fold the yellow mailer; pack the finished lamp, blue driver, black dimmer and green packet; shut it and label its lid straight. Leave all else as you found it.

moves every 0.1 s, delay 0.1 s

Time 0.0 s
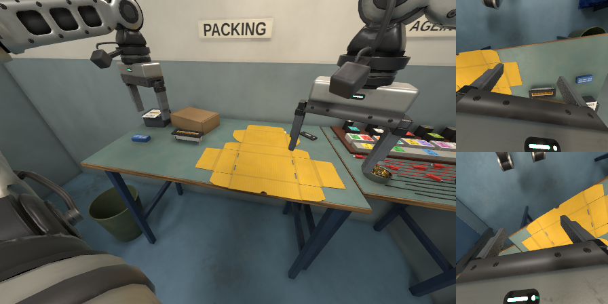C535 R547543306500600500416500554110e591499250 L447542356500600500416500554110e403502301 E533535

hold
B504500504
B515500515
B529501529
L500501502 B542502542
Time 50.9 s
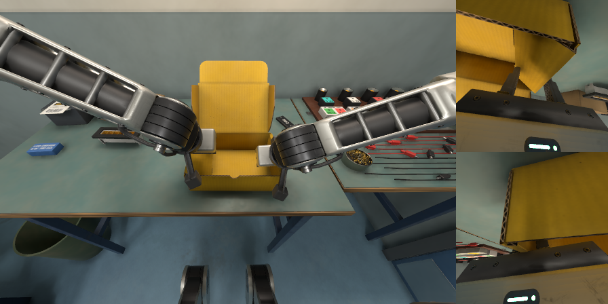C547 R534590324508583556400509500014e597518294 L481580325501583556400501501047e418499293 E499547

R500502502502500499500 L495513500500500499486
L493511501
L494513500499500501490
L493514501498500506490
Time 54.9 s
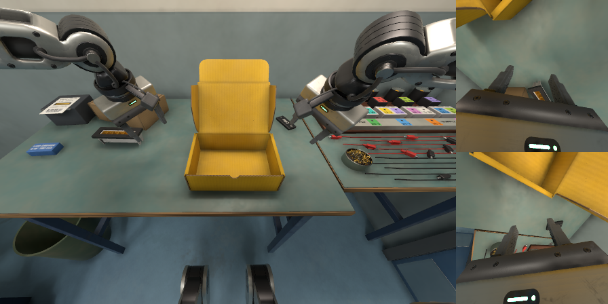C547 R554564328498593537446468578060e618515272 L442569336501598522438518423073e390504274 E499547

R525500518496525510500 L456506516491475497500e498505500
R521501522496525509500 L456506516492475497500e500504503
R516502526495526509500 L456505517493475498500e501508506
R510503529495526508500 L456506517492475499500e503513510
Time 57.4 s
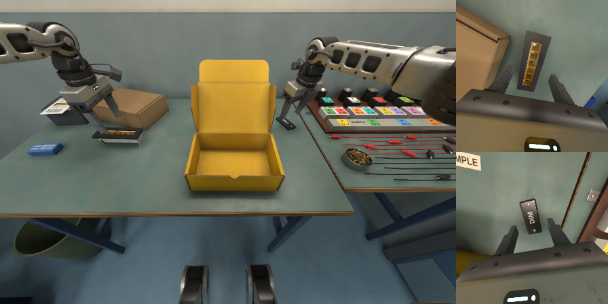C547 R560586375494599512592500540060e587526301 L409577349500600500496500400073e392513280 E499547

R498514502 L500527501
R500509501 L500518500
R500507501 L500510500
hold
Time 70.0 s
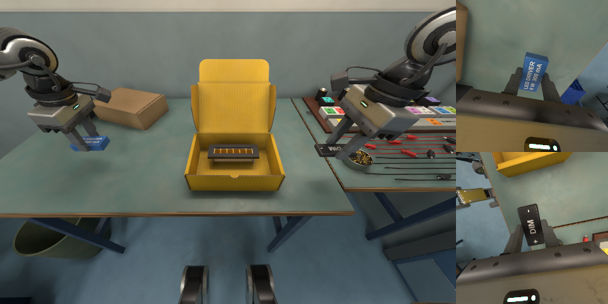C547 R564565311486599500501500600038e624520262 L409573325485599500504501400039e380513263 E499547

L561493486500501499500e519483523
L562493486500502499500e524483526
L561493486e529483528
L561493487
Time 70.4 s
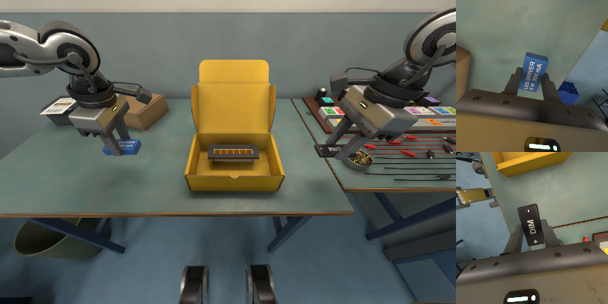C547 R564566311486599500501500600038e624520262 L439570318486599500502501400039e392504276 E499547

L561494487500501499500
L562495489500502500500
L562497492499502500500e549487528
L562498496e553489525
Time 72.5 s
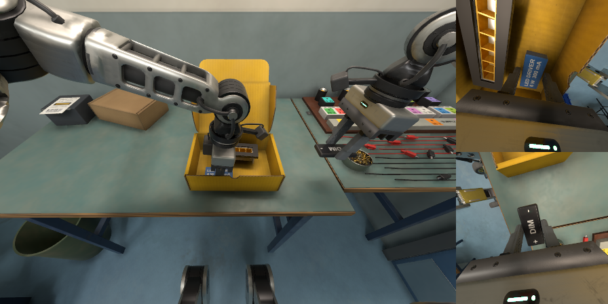C547 R564565311486599500501500600038e624520262 L495585312486599501500501400046e435505301 E499547

R496500500 L494450498e489473487
R474503499 L480454493e475477484
R451505499e480487533 L464464488e461483481
R440504499e471484541 L454473485e454488477
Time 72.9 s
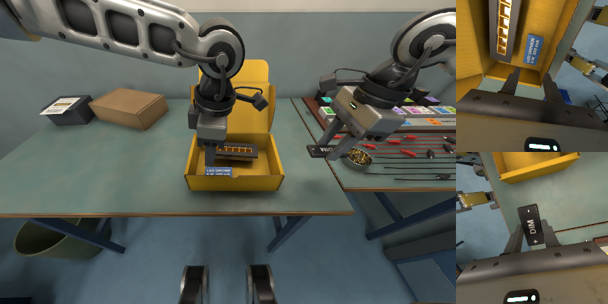C547 R556566311486599500501500600038e622519266 L488567310486599501499501400046e429497296 E499547

R439503499e466486542 L451477484499500500500e451492473
R439502500e461487541 L450479483
R441502501 L450479483
R451514500 L450479484
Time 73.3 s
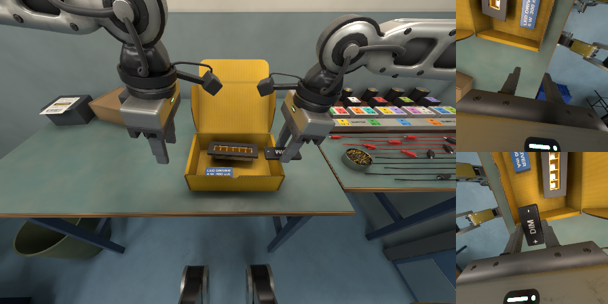C547 R530568311487599500500500600038e607513284 L467556302487599501499501400046e408493284 E499547

R464527500 L453480485
R481534500 L471488490
R494535500
R501535501 L500500500
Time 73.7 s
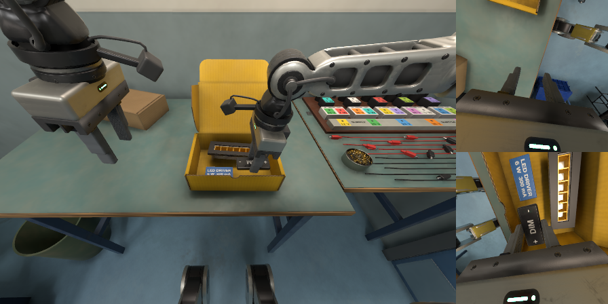C547 R517579311487599500501500600038e595515295 L452550297487599501499501400046e392496271 E499547

R501532500
R500522500
R501511500500500500510
R501504500500500500507
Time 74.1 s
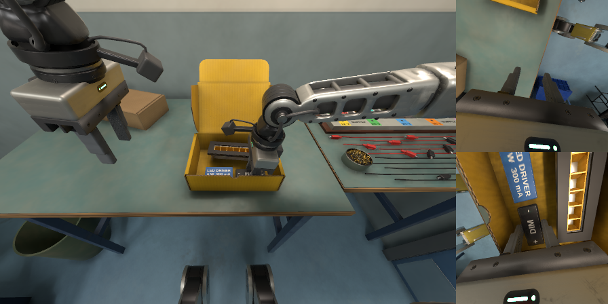C547 R517591311486599500501500600048e594522297 L451550297486599500499500400046e392496271 E499547

hold
R500500500
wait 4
E491498
E467492
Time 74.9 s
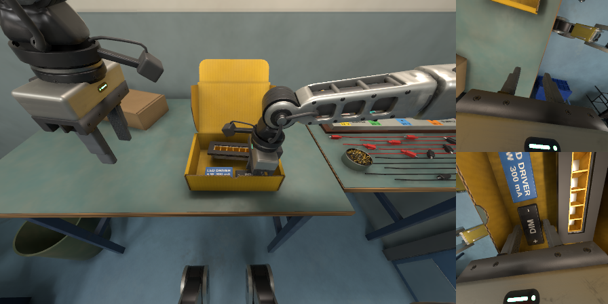C547 R517591311486599500500500600045e594522297 L451550297486599500500500400046e392496271 E499547

E436485
E411479
E404477
E418480
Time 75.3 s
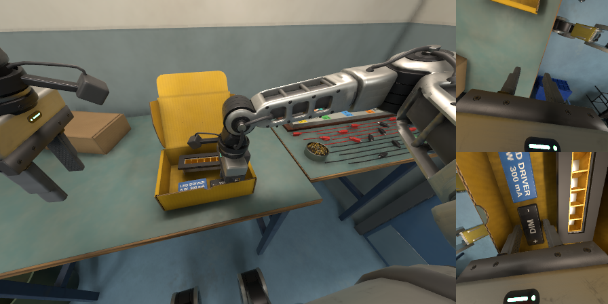C543 R494593312487599496473500596045e572524319 L435551281486599497527500404046e385498239 E483543

E449487
hold
hold
hold
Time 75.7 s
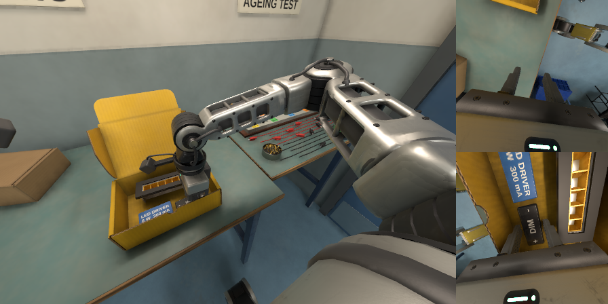C540 R476594307488599493452500588045e550525332 L425552264488599494548500412046e385499212 E470540

hold
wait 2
R500486500
R500470500e505482498
R502455501e507475496
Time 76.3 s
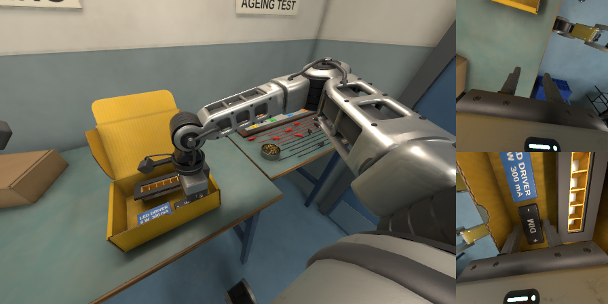C540 R475592307488599493452500588045e550524332 L425552263488599493548500412046e385499211 E470540

R507449503
R523457511
R539472519500500500507
R549484523500501498500
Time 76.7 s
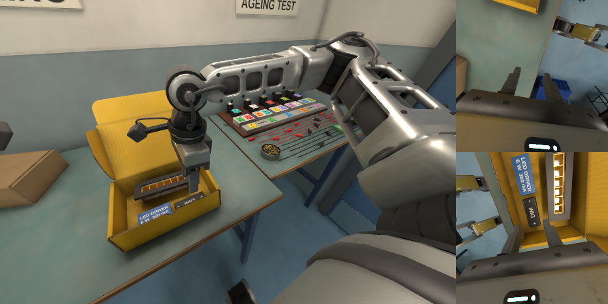C540 R482571311488599494452500588045e563515329 L425553263488599494548500412046e385499212 E470540

R553490524501502496515
R554495525502502494500
R554498524502502493509e542506482
R555502524502502493500e539509480
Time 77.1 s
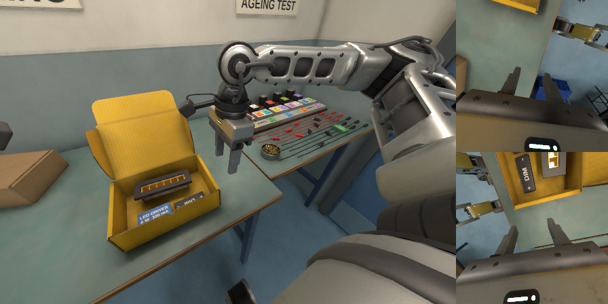C540 R502567320492600495454501589061e579517324 L425553263488599494548500412046e385499212 E470540

R555504523502502493510e539511478
R555506523502502493500
R555506523502502493500
R556506523502502493500
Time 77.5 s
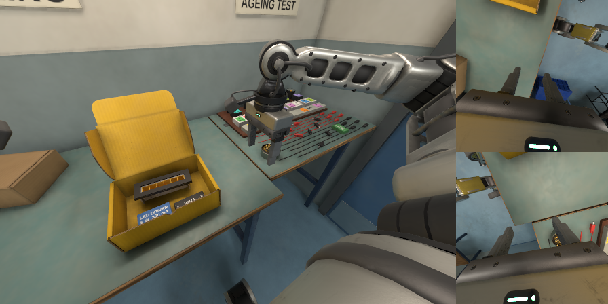C540 R526568330501600498457502590080e595522314 L425552263488599494548500412046e385499212 E470540

R556506524503502493500
R555507524503503493500
R555507523503503493503
R555506523503502494500
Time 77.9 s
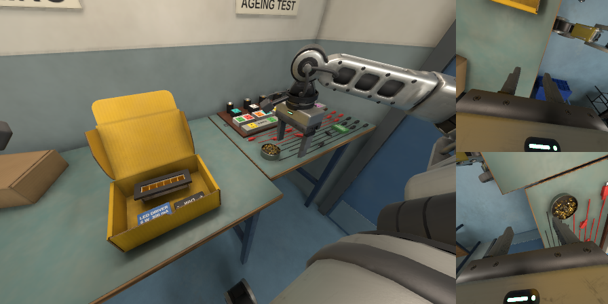C540 R553571341511599501461503592081e608530301 L425552263488599494548500412046e385499212 E470540

R556505524503502494500
R556506524503502493500
R556506524503502493500
R556506524503502493500
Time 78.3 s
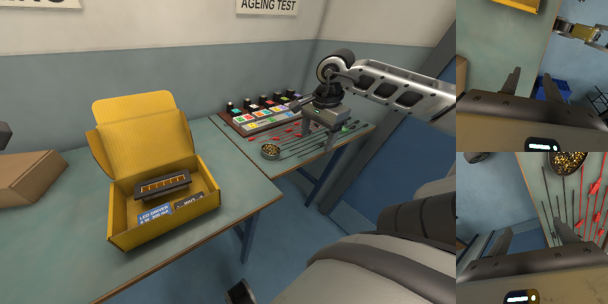C540 R577573350520598505464503593083e613534294 L425552263488599494548500412046e385499212 E470540

R555506524503502493500e503505493
R555506524503502493500e502506496 Le501498499
R556506524503502493500
R556505524503502493500 L500500500
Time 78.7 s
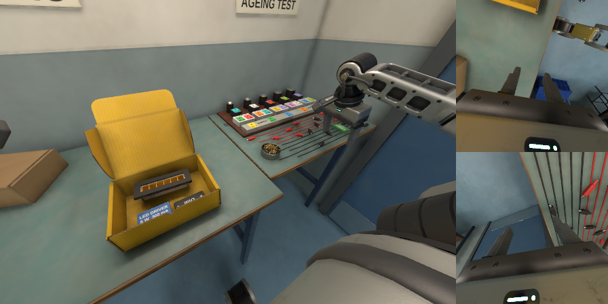C540 R601575360528596507467502594083e614535291 L425552263488599494548500412046e386498211 E470540

R556506523503502493500
R555505524504502493500
R556505524504502493500
R556505525504502493500
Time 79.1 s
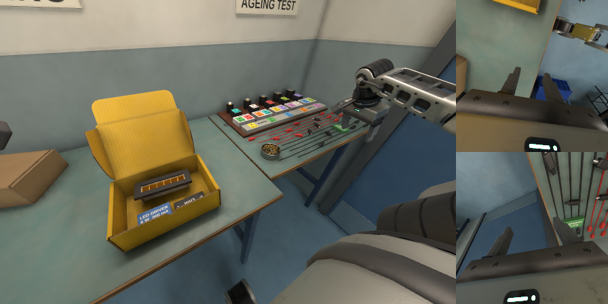C540 R622578369536593510470502595083e614535293 L425552263488599494548500412046e386499211 E470540

R553505523503501493500
R537503516502501495500
R519501509
R507500505
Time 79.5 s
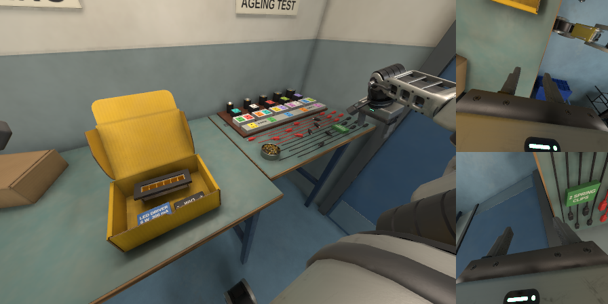C540 R644580377543589512473500596083e609532300 L425552263488599494548500412046e386499211 E470540

hold
hold
hold
B504500502
